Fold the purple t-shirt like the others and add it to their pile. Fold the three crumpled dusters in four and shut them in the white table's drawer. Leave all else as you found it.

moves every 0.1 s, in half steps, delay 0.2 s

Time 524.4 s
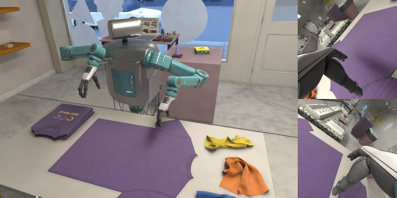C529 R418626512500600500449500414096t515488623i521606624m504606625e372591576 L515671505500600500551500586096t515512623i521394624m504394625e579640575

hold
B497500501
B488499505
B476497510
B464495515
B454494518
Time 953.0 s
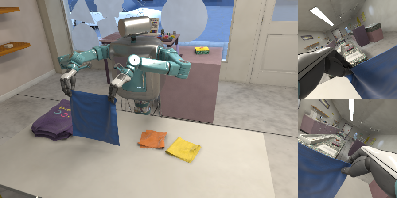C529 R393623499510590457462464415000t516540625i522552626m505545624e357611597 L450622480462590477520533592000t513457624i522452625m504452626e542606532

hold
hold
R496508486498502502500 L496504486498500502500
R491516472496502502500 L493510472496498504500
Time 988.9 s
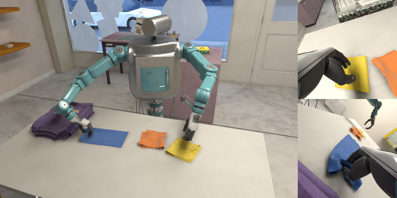C529 R398699514507600499597493477004t517543619i520559622m504564623e388636582 L542678478467590530507471595034t515478624i521429625m504429625e587623555

R502502500i501508503m500503502
R502504500t498486504i501506502
R502506500502500498500t499492502i500499500m500498500
Rt499494502
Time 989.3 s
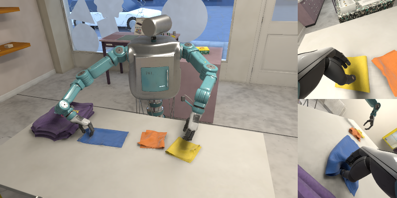C529 R399699513508600497597491477020t516533623i521568625m504568625e388636582 L542677478467590530507471595034t515478624i521429625m504429625e587623555

R500510500500500498500t500498501i500496500m500498500
R502510500t500502500i500497499
R502510500500500498500t501511497i500492498m500497499
R504510500500500496500t500499500i500499500m500499500
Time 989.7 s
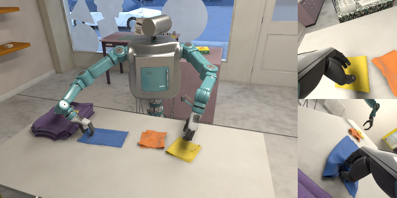C529 R400698513509600498597490477020t515530624i521566626m504566625e388636582 L542677478467590530507471595034t515478624i521429625m504429625e587623555

Rt501506499i500495499m500498499
R504506500t501514495i499489496m500494498
R504506500500500498500t503526488i499480492m500490496
R504506500498500496500t503523489m500490497
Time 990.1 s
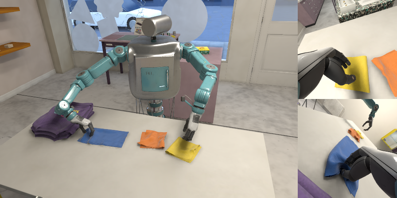C529 R400699513511599498597489477010t516537622i521560624m504564624e389637581 L542678478467590530507471595034t515478624i521429625m504429625e587623555

Rt503521490i499484494
R502502500500500498500t503522489
R502504498500500498500t503523489i499483493m500493497
R504504498500500498500t503524488i499482492m500492497
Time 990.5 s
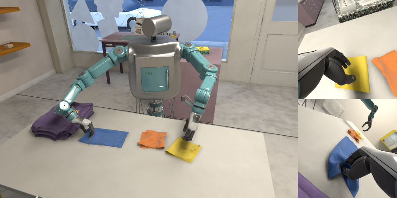C529 R401699513513599497596487477000t516542621i521556623m504558623e389637581 L542677478467590530507471595034t515478624i521429625m504429625e587623555

R504504500500500498500t503524488
R502504500500500498500t503524488i498481492m501491497
R502504500500500498500i503480491
hold
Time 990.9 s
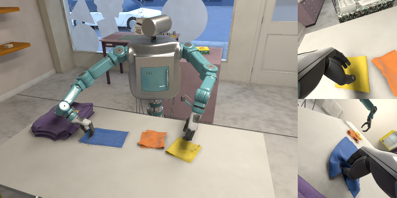C529 R402699513514599497596485477000t514543621i516557624m504557623e389637581 L542677478467590530507471595034t515478624i521429625m504429625e587623555

Rt506525487i504480491
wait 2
R504494500502498502500
R508482498502500504500
R510472496500500506500t505526487m500492496
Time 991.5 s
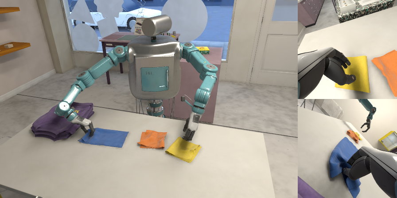C529 R402699513515599496596484477000t514542621i516557624m505556624e389637581 L542678478467590530507471595034t515478624i521429625m504429625e587623555

R508470498500500506500
R510470498502500506500i503479491
R512472498502500506500
R516472497502500508500t505526487
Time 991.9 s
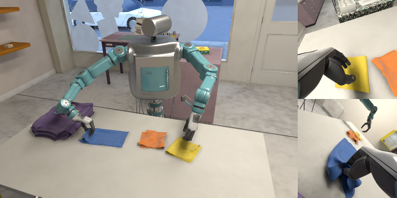C529 R404694512511599497597488477000t514542622i516557624m504556624e387635583 L542677478467590530507471595034t515478624i521429625m504429625e587623555

R522472495502498508500t503527486m501491496
R526472493502498510500
R528472493504498510500
R528472493504500510500
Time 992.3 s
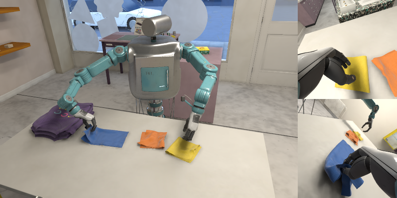C529 R408688511505600499597495478000t516542622i524554624m505556624e385632583 L542678478467590530507471595034t515478624i521429625m504429625e587623555

R530476493502498510500e500484490
R530482493502498510500
R532486493502500510500
R534490493502500510500
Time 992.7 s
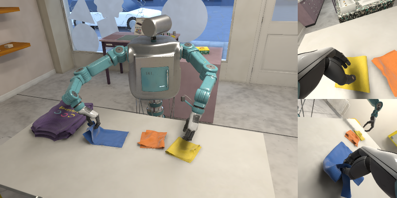C529 R414682510497600501598504479000t516542622i524554624m505556624e386629581 L542678478467590530507471595034t515478624i521429625m504429625e587623555

R534492493502500510500
R534492493504500510500
R532492493504500510500
R520494495
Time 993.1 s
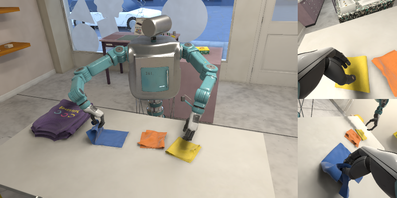C529 R420680508489599502597511479000t516542622i524554624m505556624e388629577 L542677478467590530507471595034t515478624i521429625m504429625e587623555

R508500498500500502500
hold
hold
hold
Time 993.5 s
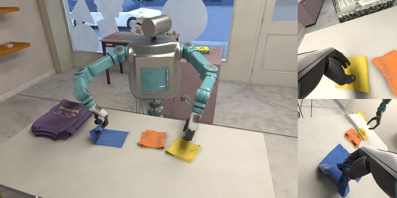C529 R424679508485599503597515479000t516542622i524554624m505556624e389628576 L542678478467590530507471595034t515478624i521429625m504429625e587623555

hold
hold
hold
hold
hold
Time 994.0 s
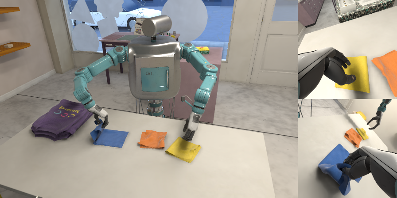C529 R424679508485599503597515479000t516542622i524554624m505556624e389628576 L542678478467590530507471595034t515478624i521429625m504429625e587623555

hold
R516504497500500504500
R532508495502500508500
R538508493502500510500
R536508491502500510500
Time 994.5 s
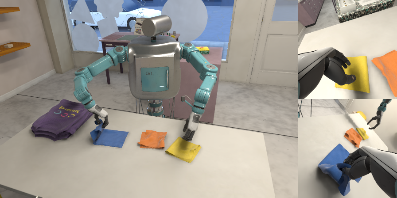C529 R425679507484599503596516479000t516542622i524554624m505556624e390629575 L542678478467590530507471595034t515478624i521429625m504429625e587623555

R536510491502500510500
R536512493502500510500
R532514493502500510500
R528518495502500510500
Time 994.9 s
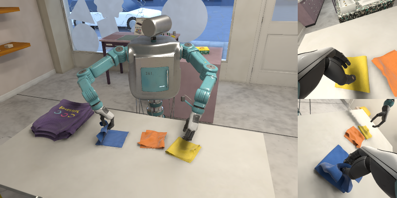C529 R433682506476597505595525480000t516542622i524554624m505556624e396630570 L542678478467590530507471595034t515478624i521429625m504429625e587623555

R526518495502500510500
R524520495502500510500
R522520495502500510500
R520520497502500510500
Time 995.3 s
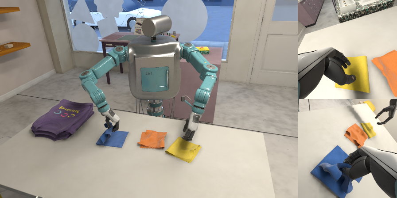C529 R439685504469595507593532480000t516542622i524554624m505556624e401631566 L542678478467590530507471595034t515478624i521429625m504429625e587623555

R518520499502500510500
R514518498502500510500
R510518498502500510500
R510518498502500508500
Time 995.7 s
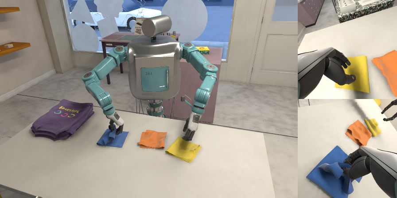C529 R443690504462592508590539481000t516542622i524554624m505556624e405632563 L542678478467590530507471595034t515478624i521429625m504429625e587623555

R510518498502500508500
R508516498502500508500
R506510500502500506500
hold
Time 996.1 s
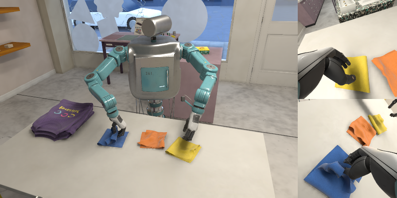C529 R445693503456589510587545481000t516542622i524554624m505556624e409633561 L542678478467590530507471595034t515478624i521429625m504429625e587623555

hold
hold
hold
R500500498498500496500t503525488i495484493m500492497e494494502
R502500498498500490500t501513496i496492497m499496499
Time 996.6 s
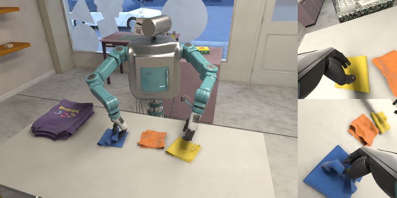C529 R445694504454588510586547481000t516542622i524554624m505556624e410634560 L542678478467590530507471595034t515478624i521429625m504429625e587623555

R502498500498500488500t501498501i499501500m499502501
R504500500496500488500t502492502i502505501m499504501
R504500500496500488500t502488502i502508501m500507501
R504500498498500488500t501491502i501505501m500503501
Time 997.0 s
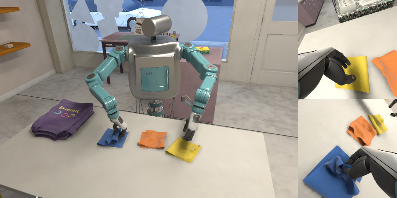C529 R446694503460591509589541481000t514541623i521556625m504557625e408633562 L542678478467590530507471595034t515478624i521429625m504429625e587623555

R504500500498500488500t500493500i501506500m500505500
R504500500496500490500t500498500i500501500m500502500
R502500498496500490500t500496500i500505500m500505500
R502500498498500488500t500498500i500502500m500502500
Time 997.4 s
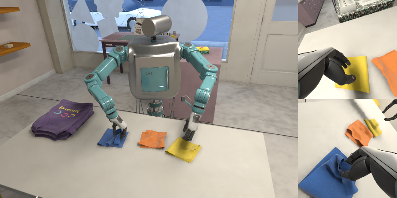C529 R447694503468595507592533480017t515530624i522563626m504562625e406635564 L542678478467590530507471595034t515478624i521429625m504429625e587623555

R502500500498500488500t500495500i500505500m500506500
R502500500498500488500t500498500i500501500m500502500
R504500500498500488500t500494500i500506500m500506500
R504500498496500488500t500498500i500502500m500501500
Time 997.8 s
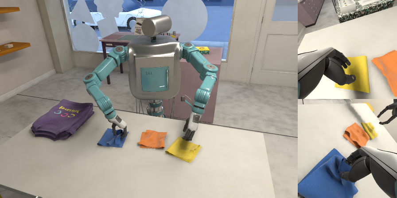C529 R448694503475597505595525480023t515528624i522566626m504566625e404635565 L542678478467590530507471595034t515478624i521429625m504429625e587623555

R504500498496500490500t500494500i500506500m500506500
R502502500498500490500
Rt500496500
hold
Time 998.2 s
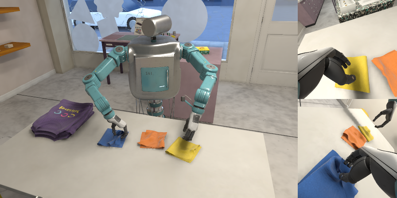C529 R449694502484599503596516479034t515522624i522572626m504572625e403637567 L542678478467590530507471595034t515478624i521429625m504429625e587623555

hold
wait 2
R496500502496500488500
R492502504495500478500
R488504504495500474500
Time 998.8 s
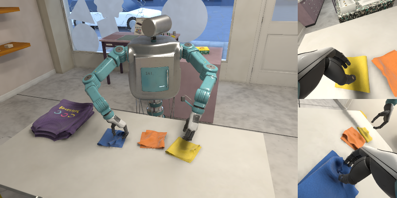C529 R450694502487599503597513479039t515520624i522574626m504574625e402638568 L542678478467590530507471595034t515478624i521429625m504429625e587623555

R490504504495500474500
R492504504495500474500
R492504504495500476500
R496504500497500484500
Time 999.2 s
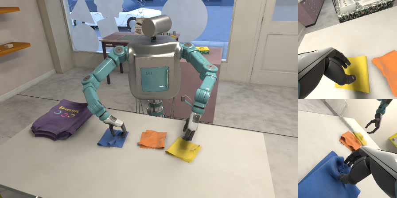C529 R448695503504600499598496479040t515520624i522574626m504574625e399641572 L542678478467590530507471595034t515478624i521429625m504429625e587623555

R502504496
R508502492500500498500
R508500492
R508500492
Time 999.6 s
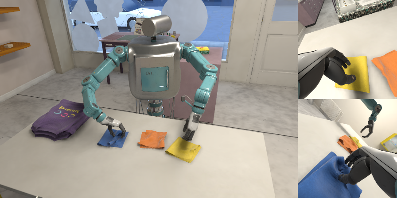C529 R448696503516599497596484479040t515520624i522574626m504574625e399643574 L542678478467590530507471595034t515478624i521429625m504429625e587623555

R508500490500500498500
R508500488
R506500486
R506500486
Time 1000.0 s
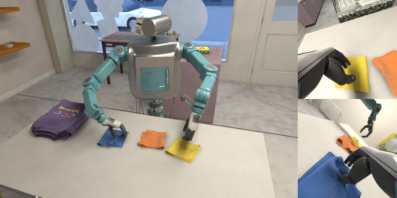C529 R450696501517599497596483479040t515520624i522574626m504574625e401644572 L542678478467590530507471595034t515478624i521429625m504429625e587623555

R509500484
R509500482
R507500484
R502500490
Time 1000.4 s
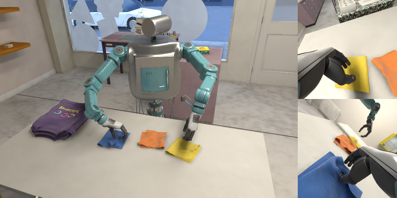C529 R452696498517598497596482479040t515520624i522574626m504574625e405643569 L542678478467590530507471595034t515478624i521429625m504429625e587623555

R502500496
hold
hold
R496500498500502502500t500501500m500499500
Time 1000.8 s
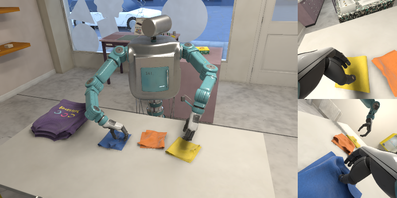C529 R452696496517598497596483479040t515520624i522574626m504574625e406643568 L542678478467590530507471595034t515478624i521429625m504429625e587623555

R492498494500504502500t500502500i499498500m500498500
R490498490500506502500
R490498490500506504500t500502500i500498500m500498500
R490498490500504504500t500504499i500497499
